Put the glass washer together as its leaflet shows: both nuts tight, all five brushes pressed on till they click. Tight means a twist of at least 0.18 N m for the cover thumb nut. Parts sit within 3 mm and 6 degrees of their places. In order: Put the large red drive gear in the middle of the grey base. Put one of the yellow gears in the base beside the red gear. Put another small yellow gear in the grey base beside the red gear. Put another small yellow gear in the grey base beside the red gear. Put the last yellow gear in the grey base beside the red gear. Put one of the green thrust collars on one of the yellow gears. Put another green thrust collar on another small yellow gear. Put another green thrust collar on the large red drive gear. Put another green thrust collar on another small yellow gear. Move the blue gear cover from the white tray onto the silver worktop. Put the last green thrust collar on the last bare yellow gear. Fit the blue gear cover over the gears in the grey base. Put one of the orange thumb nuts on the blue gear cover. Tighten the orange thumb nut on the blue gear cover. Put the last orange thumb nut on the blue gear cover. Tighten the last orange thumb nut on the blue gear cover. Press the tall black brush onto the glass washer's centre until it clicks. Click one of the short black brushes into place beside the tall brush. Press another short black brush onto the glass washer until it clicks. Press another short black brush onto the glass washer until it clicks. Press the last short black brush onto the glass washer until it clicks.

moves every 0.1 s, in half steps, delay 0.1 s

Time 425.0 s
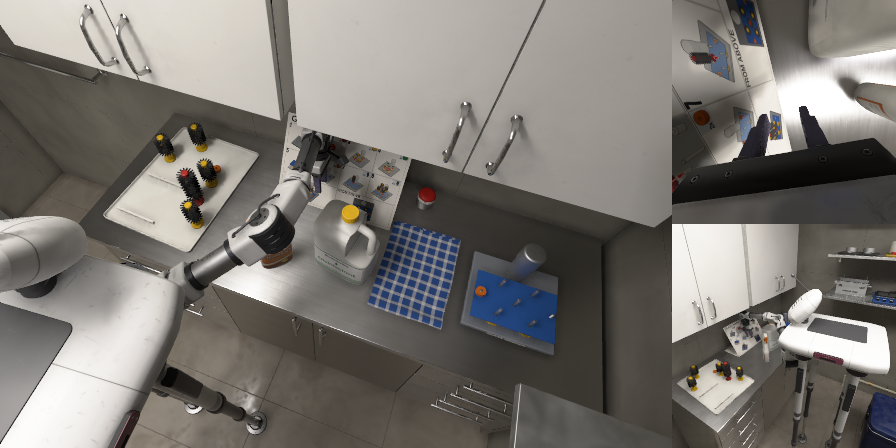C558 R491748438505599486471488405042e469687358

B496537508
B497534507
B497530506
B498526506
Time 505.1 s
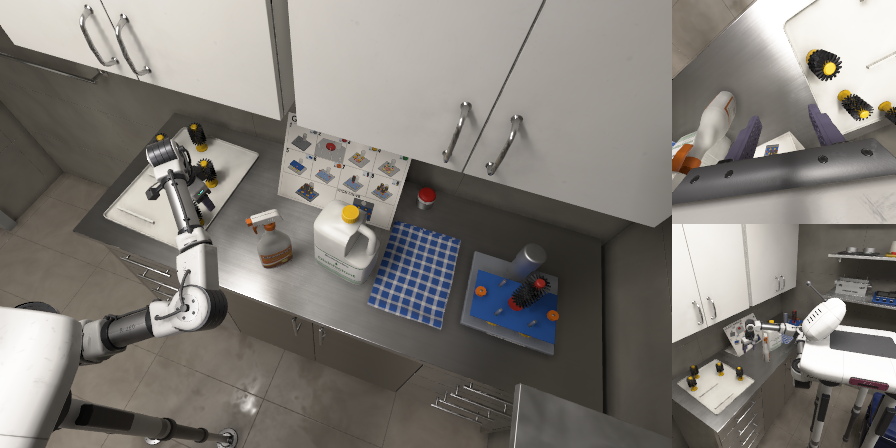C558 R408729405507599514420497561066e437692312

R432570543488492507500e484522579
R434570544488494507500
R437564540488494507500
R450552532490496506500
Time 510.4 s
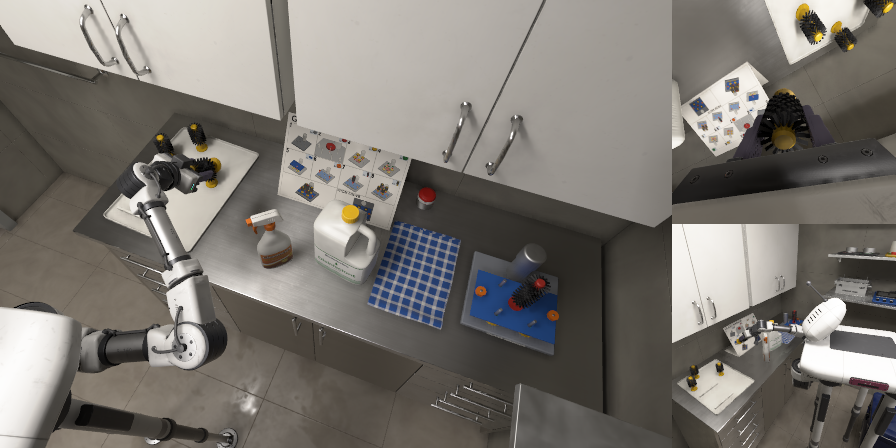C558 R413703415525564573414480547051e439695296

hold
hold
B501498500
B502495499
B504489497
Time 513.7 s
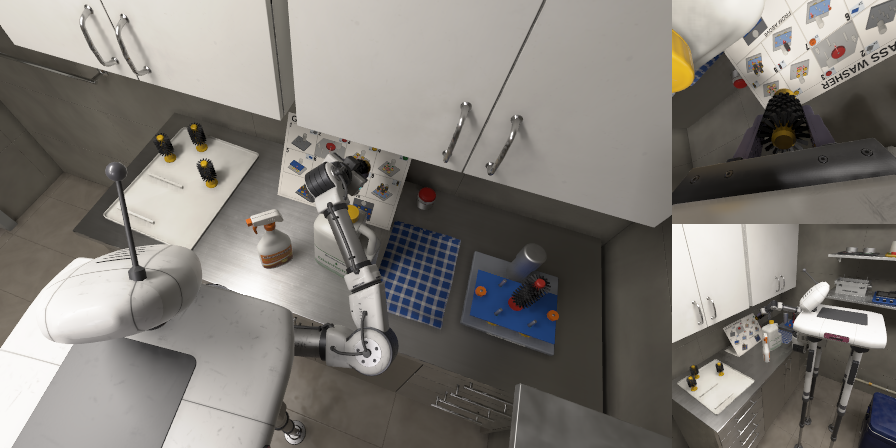C558 R520702417536564568422480559051e526695296

B499464491
B499461490
B499458488
B500456488
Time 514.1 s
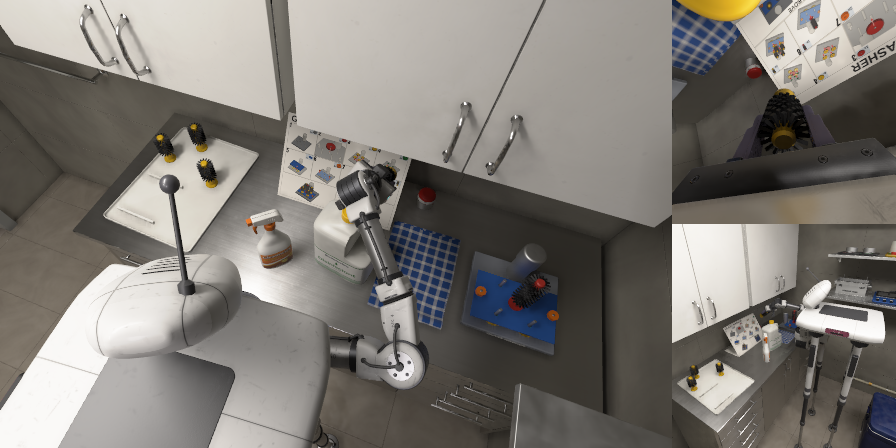C558 R539702411537564567424479562051e541695290

B500455488
B500454488
B499454488
B499455488
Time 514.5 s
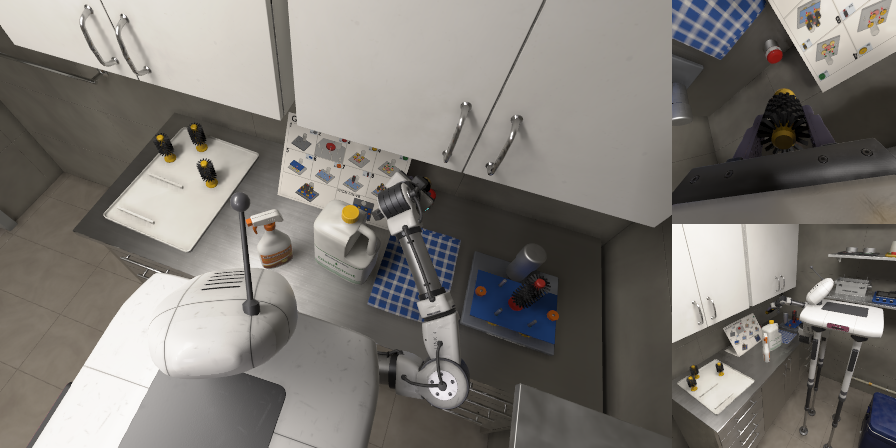C558 R562702403540564566426479564051e560695282

B499458489
B499460489
B500463490
B500467491
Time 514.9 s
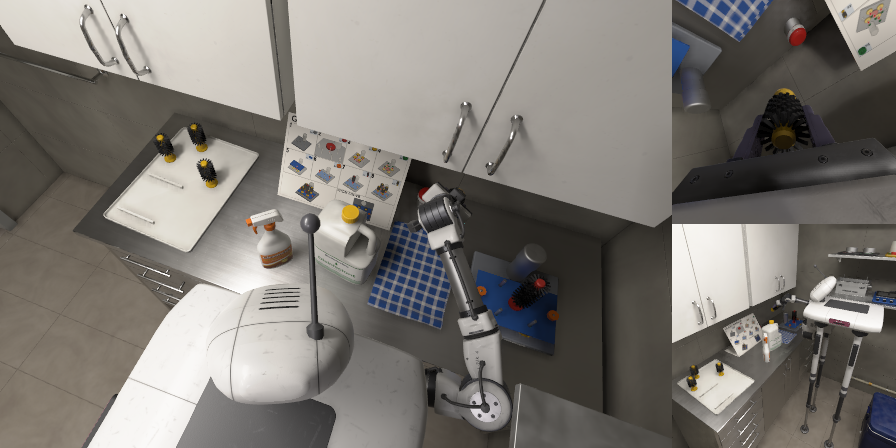C558 R584702394542564565428479566051e578695274

B500471492
B499476494
B500481495
B500486496
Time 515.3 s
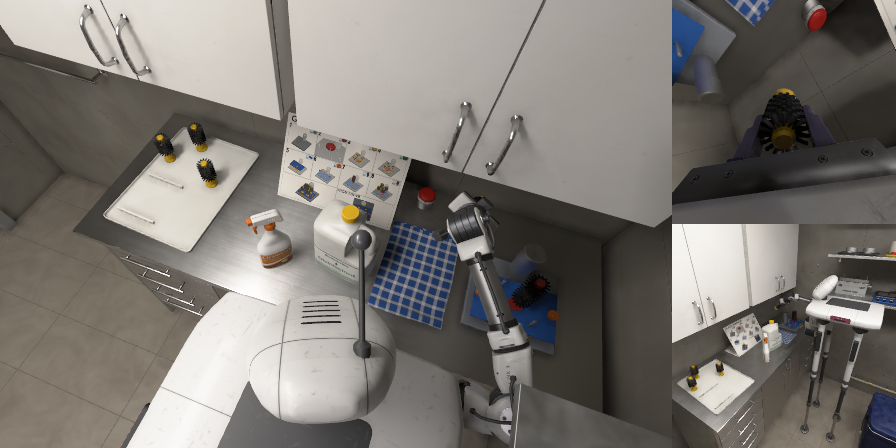C558 R597702389543564564429479568051e590695267

B500492498
hold
hold
hold
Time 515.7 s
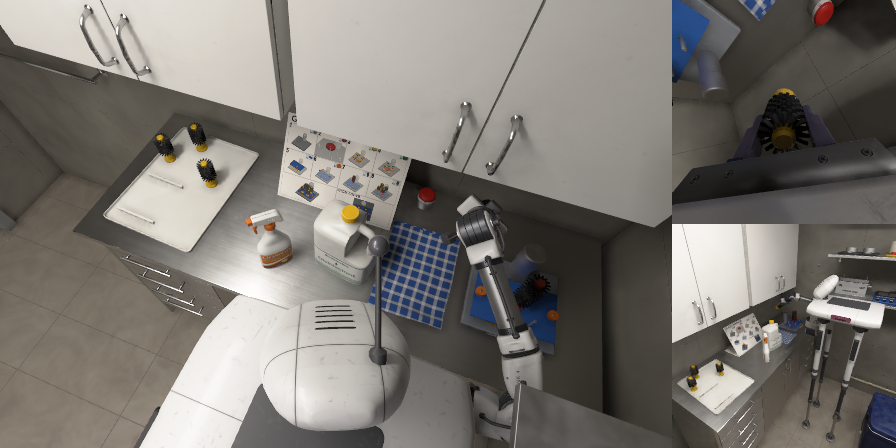C558 R601702387543564564430479568051e594695265

hold
hold
hold
hold
R525506486493500502500
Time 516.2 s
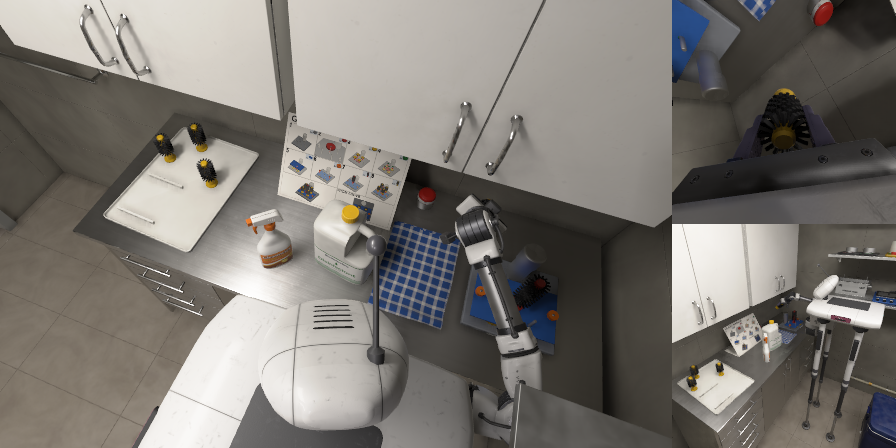C558 R601702387543564564430479568051e594695266

R554512469486502504500
R583520455479502507500e495506480
R596522446477504508500e495502482
R604524442475504509500e497502489
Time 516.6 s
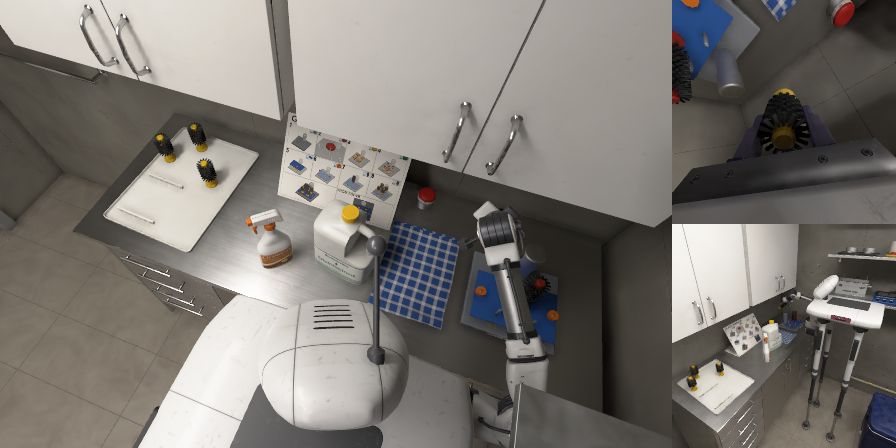C558 R613705381542571556431484571051e594696263

R605524438473504509500e499498498
R606526440473502509500e501498504
R604530440473504509500e503496511
R602536441474504511500e505498518
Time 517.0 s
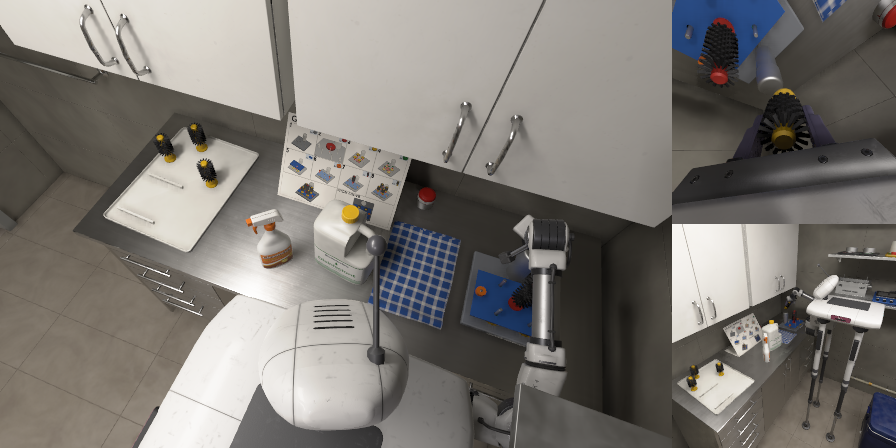C558 R635710369538583542433493574051e593696262

R597542442475504514500e508500525
R583556447478502521500e512510532
R569572453478502525500e513516535
R553586461476498527500
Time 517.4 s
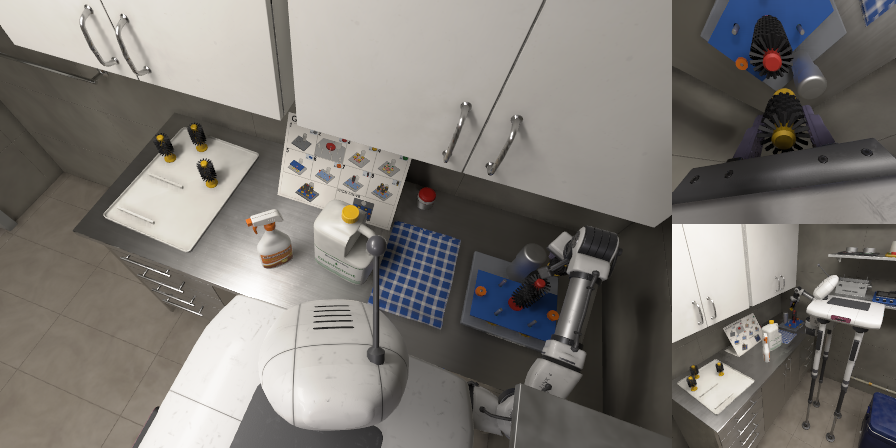C558 R653720357527593526435498576051e595697267

R538590469472494525500
R515586492470494525500
R498574516473496524500
R485552531478500521500
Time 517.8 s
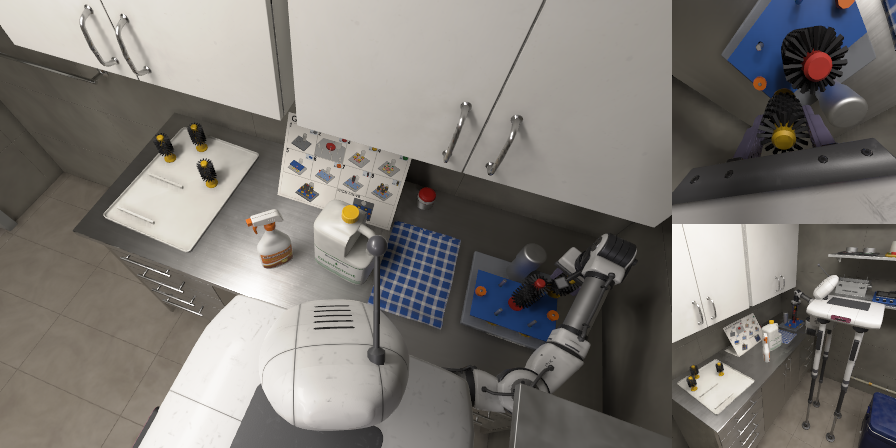C558 R660737353509599509433500574051e599702278

R483532533485502517500
R486514521493502510500
R493506509
hold
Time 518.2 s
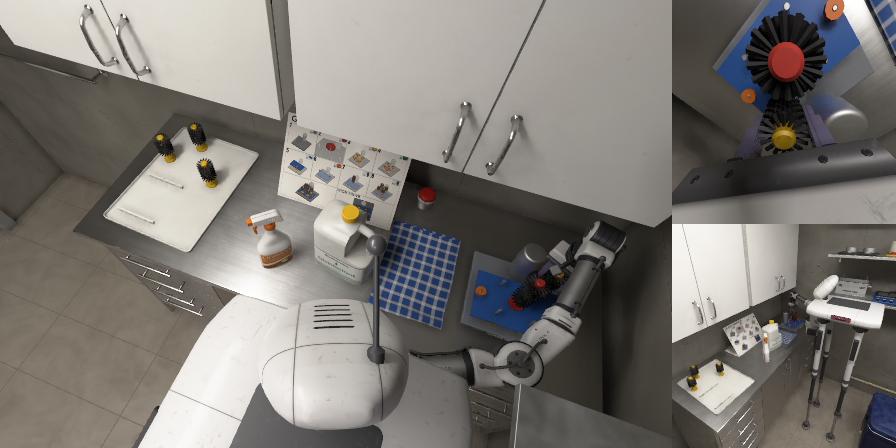C558 R657743358499600499434500575051e600704291

hold
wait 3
R500502500
R502506501
R502510499501500498500
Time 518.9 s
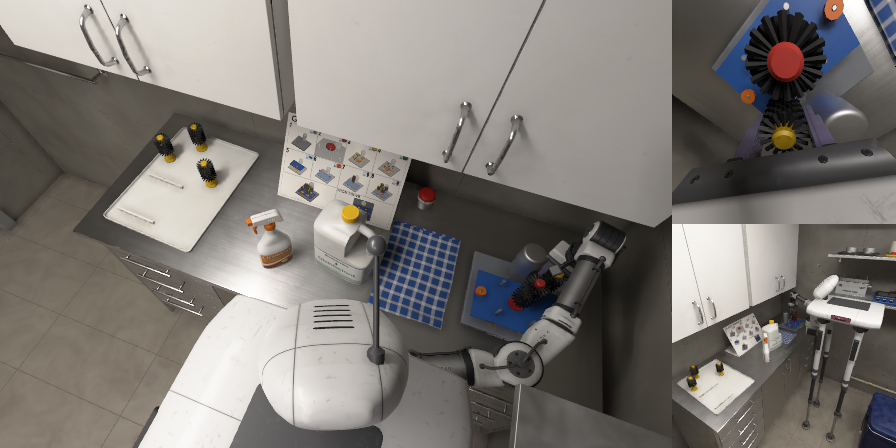C558 R657743358499600500434500575051e600704291

R502512501
R500512500
R498512499e501502496
R500514500e499500496
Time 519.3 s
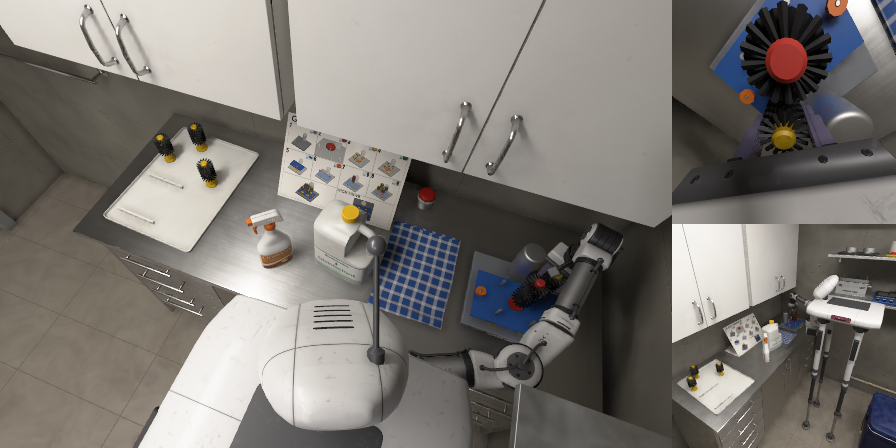C558 R657745358500600500434500575051e600706291

R500518500
R500522500
R500528500
R501532498
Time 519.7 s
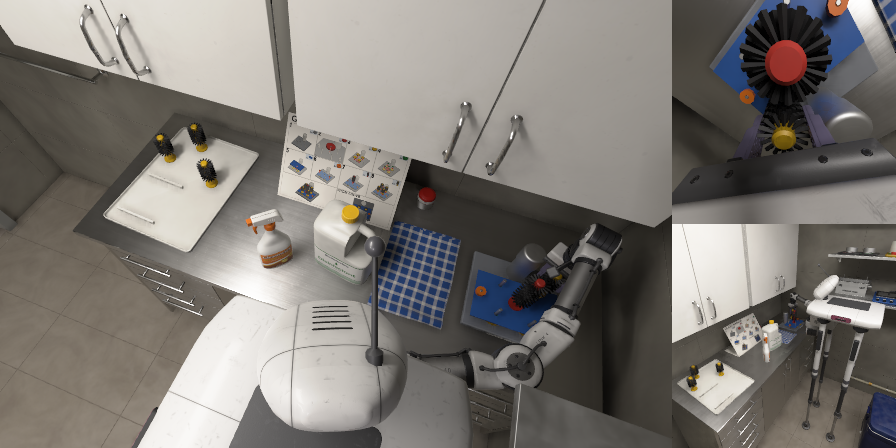C558 R657745358501600500434501575051e600705290

R501502502500500500500
R502504501499500502500
hold
hold
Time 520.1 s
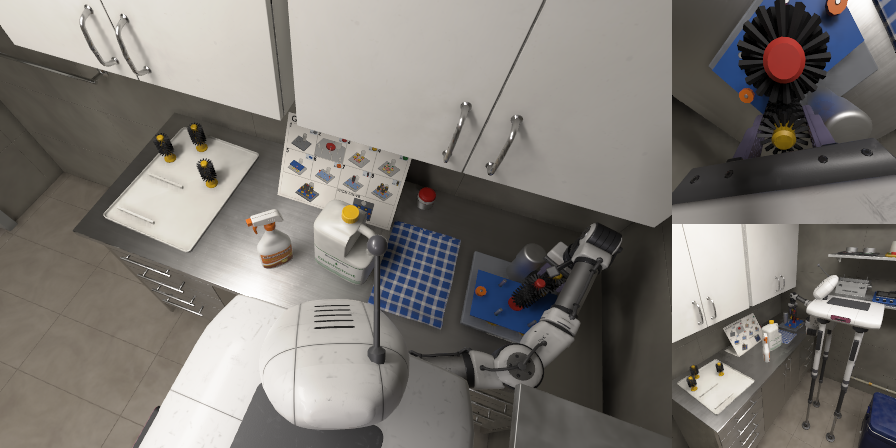C558 R657745359501600500434500575051e600705290

hold
hold
hold
R501504498499500502500
R501506498
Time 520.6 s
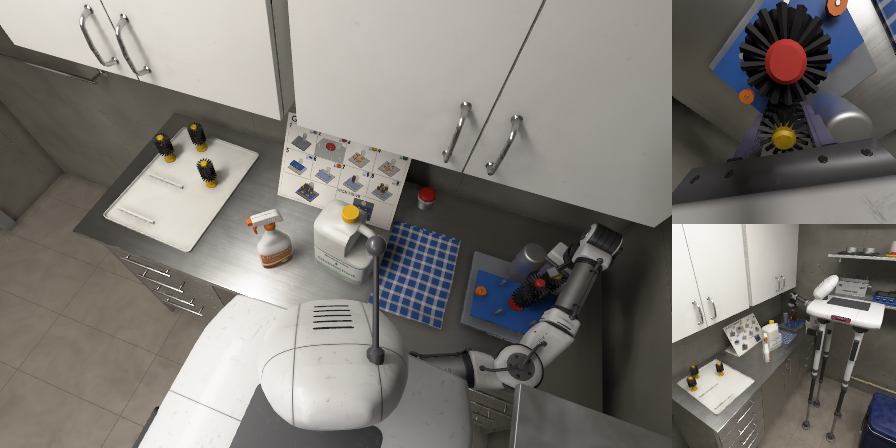C558 R657745359501600500434500575051e600705290

R500506500
hold
R501506498
R499506498
R498508499
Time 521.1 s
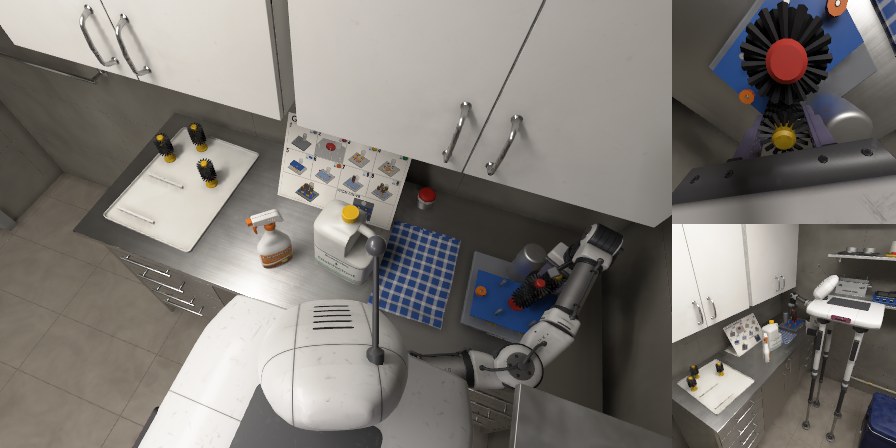C558 R657745358500600500434500575051e600705290

R498508501
R499506504
R501506502
R501508502
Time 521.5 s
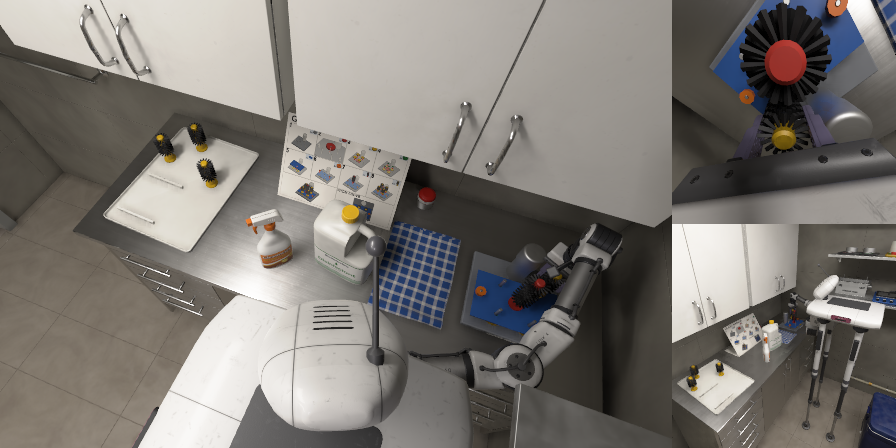C558 R657745358501600500434501575051e600705290

R501508502
R503506503
R504506501
R502508501
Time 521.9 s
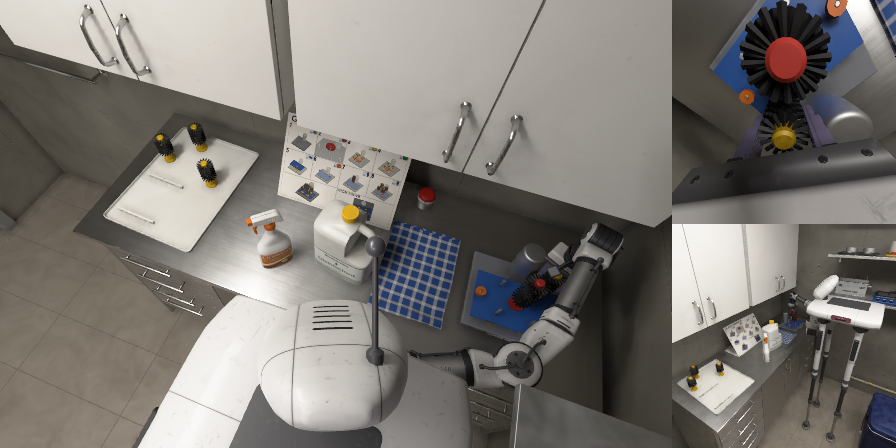C558 R657745359500600500434500575051e600705291

R501506498
hold
R501508496
R499508496
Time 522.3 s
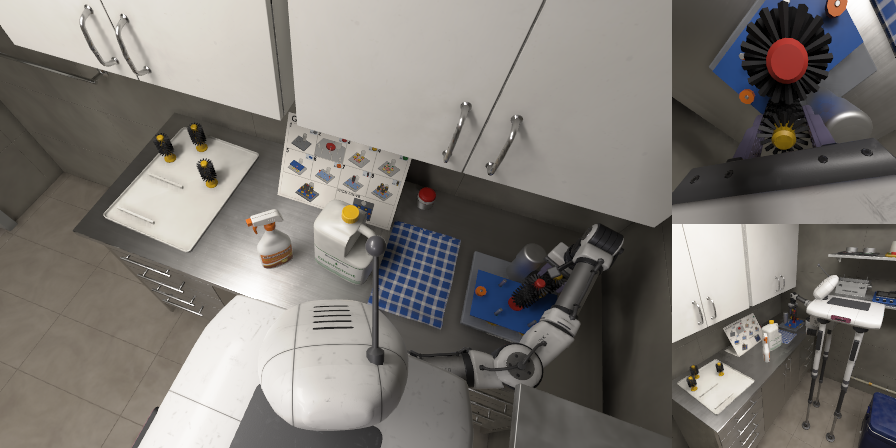C558 R657745358500600500434500575051e600705290

R499506498
R497506497
R498504501
R500500500
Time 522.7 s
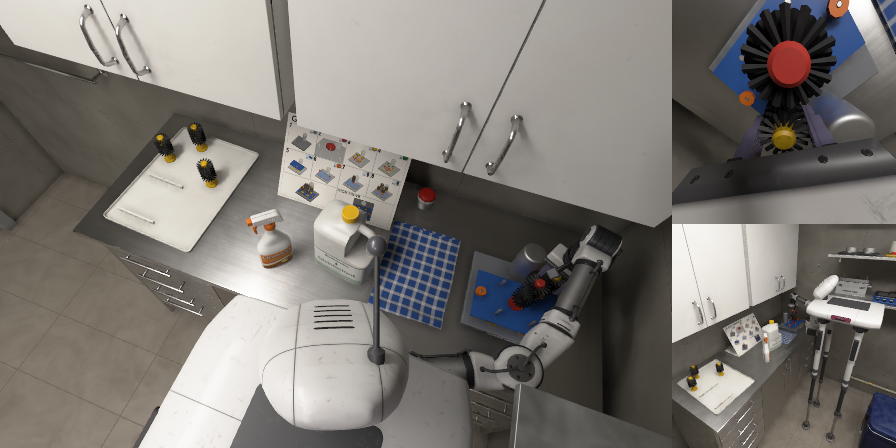C558 R657746358500600500434500575051e600706290

R502504501
R502508501
R502510501
R500508500
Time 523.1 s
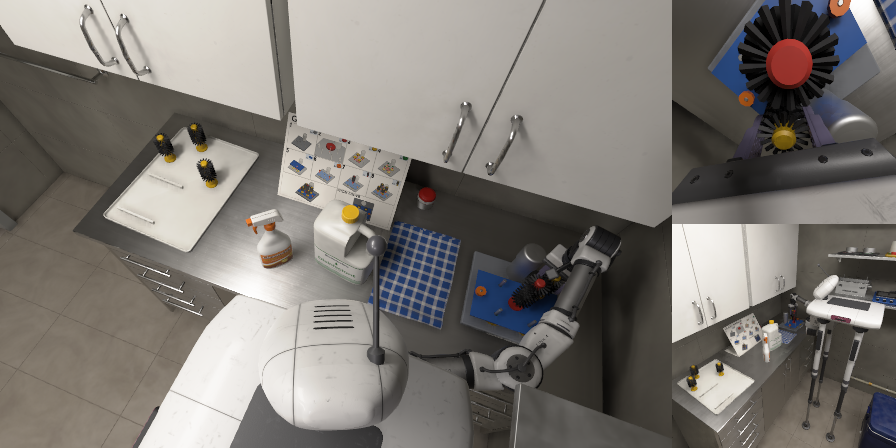C558 R657747358500600500434500575051e600706290

R500510500
R500510500
R500510500
R500510500498500499500
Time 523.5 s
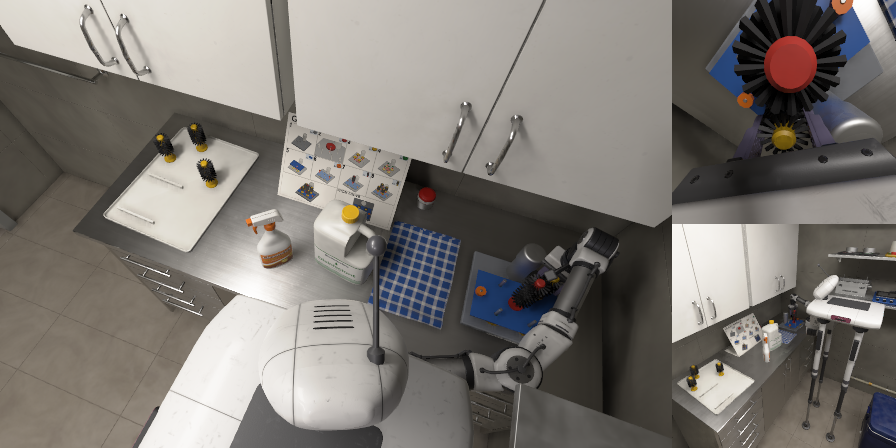C558 R657749358500600500434500575051e600708289

R500510500
R500510500
R500510500499500502500
R500510500
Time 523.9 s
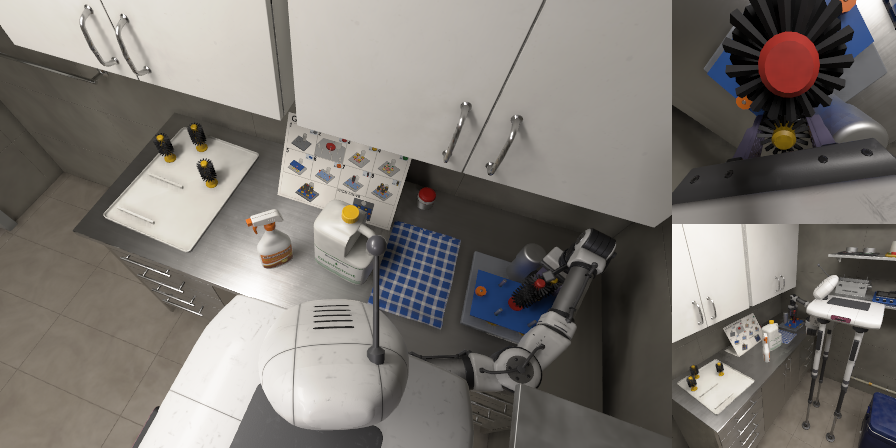C558 R657751358500600499434501575051e601709289

R500510500
R500510500
R501512498
R500514500
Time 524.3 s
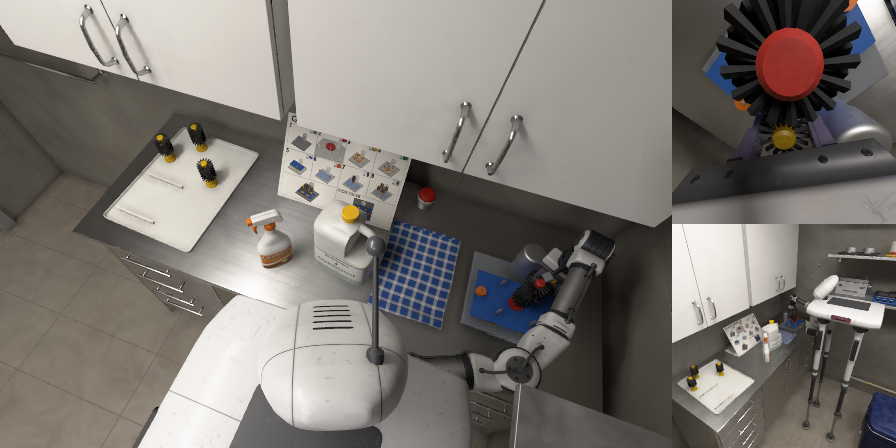C558 R657753358500600499434500575051e601709289

hold
hold
R500512500
hold
R500510500
R502502501500500500500
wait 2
